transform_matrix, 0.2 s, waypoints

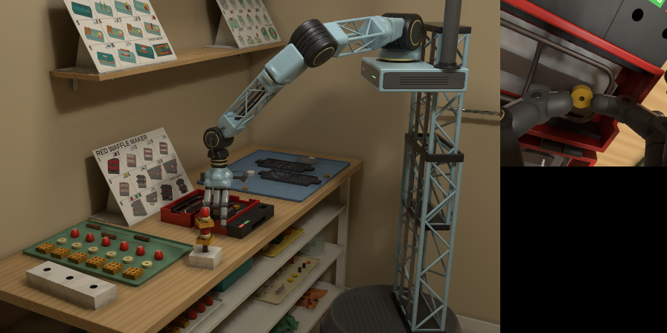R 723 274 48, 0 8 -100, 11 99 8, 17, tips 0 -23 158, 30 99 175, 0 17 160, -30 95 176. Camera 612 2224 825, 0 -96 -29, -100 0 0
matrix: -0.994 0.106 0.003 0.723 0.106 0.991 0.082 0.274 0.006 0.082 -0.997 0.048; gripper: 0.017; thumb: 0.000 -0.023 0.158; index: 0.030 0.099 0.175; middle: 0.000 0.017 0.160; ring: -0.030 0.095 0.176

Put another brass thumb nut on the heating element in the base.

matrix: -0.994 0.107 0.004 0.723 0.107 0.991 0.082 0.274 0.005 0.082 -0.997 0.043; gripper: 0.002; thumb: 0.000 -0.014 0.153; middle: 0.000 0.002 0.152
